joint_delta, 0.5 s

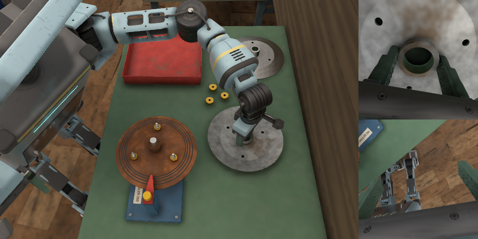R joints 20 136 45 115 -38 91 -131, 356 -247 355, 0 0 -100, 0 -100 0, 110. L joints 127 37 -109 72 -80 77 22, 625 293 35, 0 0 -100, -20 -98 0, 56. Torso joints 356. Base. Camera 712 -210 882, -31 45 -84, 87 49 -6

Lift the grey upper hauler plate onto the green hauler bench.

R500499500501500500500500 L483496500495494485503490
